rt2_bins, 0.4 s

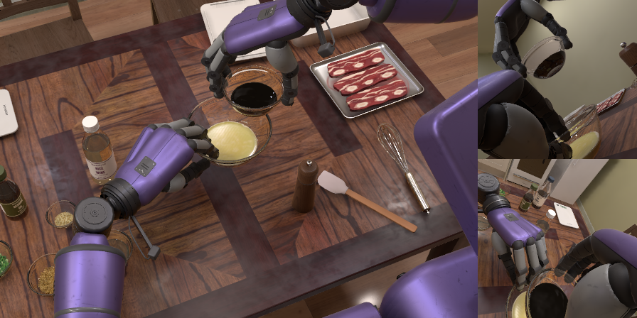R 776 166 282, -3 -1 -100, 55 84 -2, 126, tips 27 7 218, 37 158 219, 7 160 219, -22 155 213, -46 152 192. L 780 285 87, 37 -64 -67, -34 58 -74, 2, tips 26 -66 217, 37 -97 220, 7 -92 218, -22 -104 213, -48 -93 191. Camera -104 537 1306, 56 -21 -80, -35 -94 0

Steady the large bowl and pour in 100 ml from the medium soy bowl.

0 187 121 100 127 128 137 86 128 128 128 128 128 128 128 128 128 128 128 128 128 128 128 128 128 128 128 128 128 255 128 129 128 129 127 128 128 128 128 128 128 128 128 128 128
